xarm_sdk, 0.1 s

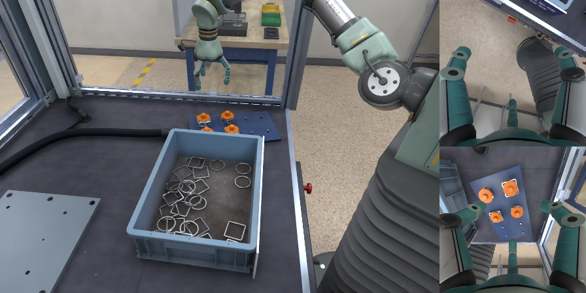R 38 -765 204, 0 -1 -100, -99 -11 0, 102, tips 0 -58 146, 51 30 147, -51 30 147. L 481 108 377, 0 0 -100, 0 -100 0, 142, tips 0 82 147, 71 -41 147, -71 -41 147. Base. Camera 702 -100 703, -55 -51 -65, -68 74 0
right.set_servo_cartesian([38.0, -765.0, 204.3, -179.8, -0.4, -83.6])
right.set_gripper_position(607)
right.move_thumb(0.0, -58.4, 146.5)
right.move_index(50.8, 29.6, 147.1)
right.move_middle(-51.2, 29.6, 146.9)
left.set_servo_cartesian([481.0, 108.2, 377.5, -179.9, 0.1, 0.1])
left.set_gripper_position(850)
left.move_thumb(0.0, 82.0, 146.6)
left.move_index(71.1, -41.1, 146.5)
left.move_middle(-71.1, -41.1, 146.5)
base.move(0.0, 0.0, 0.0)

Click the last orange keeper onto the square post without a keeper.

right.set_servo_cartesian([36.2, -763.2, 217.1, -179.8, -0.2, -83.6])
right.set_gripper_position(618)
right.move_thumb(0.0, -58.9, 146.4)
right.move_index(51.4, 30.0, 147.1)
right.move_middle(-51.8, 30.0, 146.9)
left.set_servo_cartesian([480.9, 108.0, 377.5, -180.0, 0.1, 0.1])
